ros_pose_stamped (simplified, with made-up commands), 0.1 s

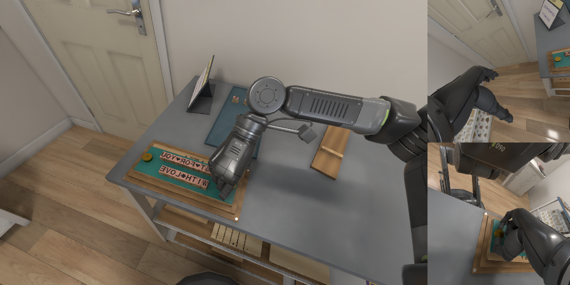R 374 -114 28, 0 0 -100, -69 73 0, 9, tips 15 31 107, 19 65 109, 7 45 70, -10 42 62, -22 41 56. L 385 334 276, 0 0 -100, -100 0 0, 96, tips 15 12 123, 21 -106 124, 4 -106 125, -13 -107 122, -28 -104 102. Base. Head -12 35. Camera 198 -17 406, 64 -17 -75, -20 -98 5
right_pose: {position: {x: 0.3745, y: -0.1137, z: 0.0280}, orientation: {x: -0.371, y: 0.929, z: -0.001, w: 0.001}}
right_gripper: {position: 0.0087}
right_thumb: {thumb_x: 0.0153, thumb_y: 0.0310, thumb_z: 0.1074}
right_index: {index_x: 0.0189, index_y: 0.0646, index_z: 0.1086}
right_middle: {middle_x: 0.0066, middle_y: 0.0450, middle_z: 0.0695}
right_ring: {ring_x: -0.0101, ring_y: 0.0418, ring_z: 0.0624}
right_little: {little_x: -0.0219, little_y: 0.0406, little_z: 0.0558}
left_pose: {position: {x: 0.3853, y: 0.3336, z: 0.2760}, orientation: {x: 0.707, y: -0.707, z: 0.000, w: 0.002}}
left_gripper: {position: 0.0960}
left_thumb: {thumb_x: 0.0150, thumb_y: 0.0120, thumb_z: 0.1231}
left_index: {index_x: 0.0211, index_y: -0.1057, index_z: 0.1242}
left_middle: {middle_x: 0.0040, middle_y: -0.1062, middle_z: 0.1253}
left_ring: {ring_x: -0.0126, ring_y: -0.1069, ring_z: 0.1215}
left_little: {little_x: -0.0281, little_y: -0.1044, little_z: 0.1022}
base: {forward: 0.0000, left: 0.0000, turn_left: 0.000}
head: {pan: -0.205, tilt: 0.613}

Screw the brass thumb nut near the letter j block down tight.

right_pose: {position: {x: 0.3735, y: -0.1136, z: 0.0272}, orientation: {x: -0.371, y: 0.929, z: -0.001, w: 0.002}}
right_gripper: {position: 0.0000}
right_thumb: {thumb_x: 0.0192, thumb_y: 0.0313, thumb_z: 0.1060}
right_index: {index_x: 0.0178, index_y: 0.0611, index_z: 0.1070}
right_middle: {middle_x: 0.0066, middle_y: 0.0450, middle_z: 0.0696}
right_ring: {ring_x: -0.0102, ring_y: 0.0418, ring_z: 0.0622}
right_little: {little_x: -0.0213, little_y: 0.0407, little_z: 0.0549}
left_pose: {position: {x: 0.3852, y: 0.3336, z: 0.2761}, orientation: {x: 0.707, y: -0.707, z: 0.000, w: 0.002}}
base: {forward: -0.0003, left: -0.0001, turn_left: 0.000}
head: {pan: -0.202, tilt: 0.611}
